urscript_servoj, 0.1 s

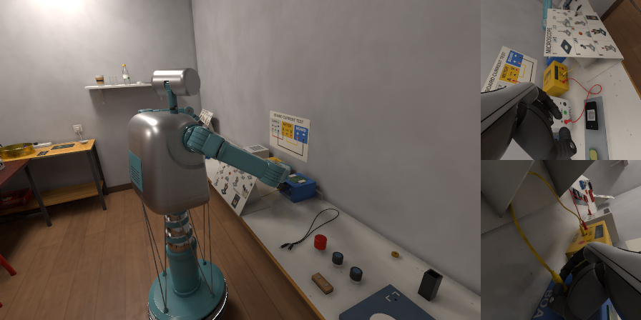R joints 60 47 -77 81 85 -32 -61, 563 -223 36, 37 -9 -92, 23 97 0, 0, tips 19 36 106, 19 56 108, 7 45 63. L joints 94 88 -88 105 115 -55 -70, 458 401 254, 32 10 -94, -29 96 0, 9, tips 18 -30 106, 18 -64 108, 6 -44 74. Torso joints 308. Base. Camera -366 -1021 698, 58 73 -36, 78 -63 -4
servoj([1.0531, 0.8123, -1.3386, 1.4176, 1.4875, -0.5668, -1.0603]) # right
rq_move(255) # right
set_thumb([0.019, 0.036, 0.106]) # right
set_index([0.019, 0.056, 0.108]) # right
set_middle([0.007, 0.045, 0.063]) # right
servoj([1.6440, 1.5360, -1.5326, 1.8362, 2.0016, -0.9611, -1.2302]) # left
rq_move(232) # left
set_thumb([0.018, -0.030, 0.106]) # left
set_index([0.018, -0.064, 0.108]) # left
set_middle([0.006, -0.044, 0.074]) # left
set_torso([0.308])
set_base([0.000, 0.000, 0.0000])

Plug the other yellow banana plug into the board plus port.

servoj([1.0606, 0.8072, -1.3273, 1.3945, 1.5058, -0.5705, -1.0867]) # right
set_thumb([0.019, 0.053, 0.096]) # right
set_index([0.022, 0.039, 0.096]) # right
set_middle([0.007, 0.044, 0.063]) # right
servoj([1.6438, 1.5344, -1.5329, 1.8356, 2.0006, -0.9607, -1.2290]) # left
set_index([0.018, -0.063, 0.108]) # left
set_middle([0.007, -0.044, 0.074]) # left
set_base([0.000, 0.000, -0.0002])
